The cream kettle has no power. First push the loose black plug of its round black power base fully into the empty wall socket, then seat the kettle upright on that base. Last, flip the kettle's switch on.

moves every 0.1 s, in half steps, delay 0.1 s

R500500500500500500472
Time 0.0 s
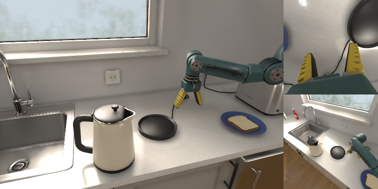C526 R559615455500600500404500471092e629560429

R500500504501496502500
R503500512503490505500
R504502526504480511500
R504502539508468518500
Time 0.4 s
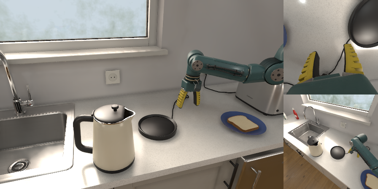C526 R559615458495600502407496463065e631560428

R507502552511458523500
R508502560512450528500
R506502566514446531500
R506502566516444532500
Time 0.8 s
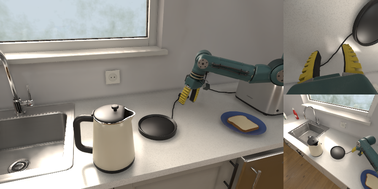C526 R560615470474596504429484432064e638561427

R506502566516444532500
R506502569516446532500
R504500570518446531500
R504500570518446531500
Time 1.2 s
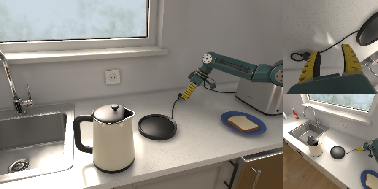C526 R562616485450587499468481407064e638561427

R506502569518446531500
R506502569518446531500
R507500563517450529500
R506498557515456526500
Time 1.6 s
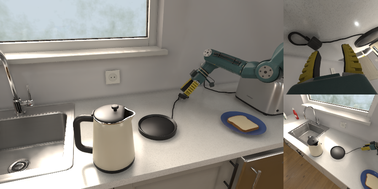C526 R563616500433573486511491401064e630561439

R505500541511466519500
R503500528509478511500
R503502512506488506500
R500500504
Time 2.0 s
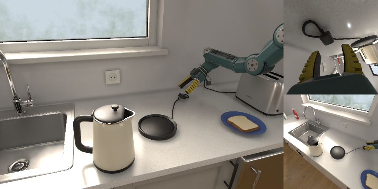C526 R564616507429567478530500405064e627559450

hold
hold
hold
R500502500502498492500
R500502500505494485500
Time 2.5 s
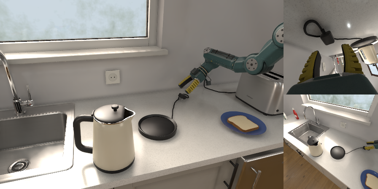C526 R564616507431569478531500405064e626559450

R498500501510492478500
R500502500513492471500
R498502501514490469500
R500504500513490467500
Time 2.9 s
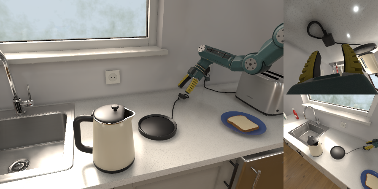C526 R564617507448583480537502407064e623558450

R498502501514490469500
R500502500514490469500
R499502503516488468500
R501504502514488469491
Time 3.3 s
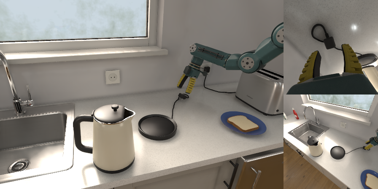C526 R564617508471595487545501411064e618556450

R500508500512490470500
R500516500511492475484
R500532500507496484500
R502546499
